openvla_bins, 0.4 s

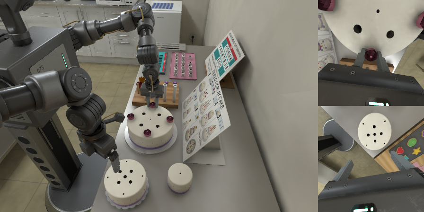R -180 169 616, 0 75 66, 82 38 -43, 110. L -33 -5 1013, 0 75 66, -98 -12 13, 33. Base. Camera 1579, 0 -75 -66

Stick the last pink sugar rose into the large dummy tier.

128 128 128 128 128 128 255 128 128 128 128 128 128 115 128 128 128
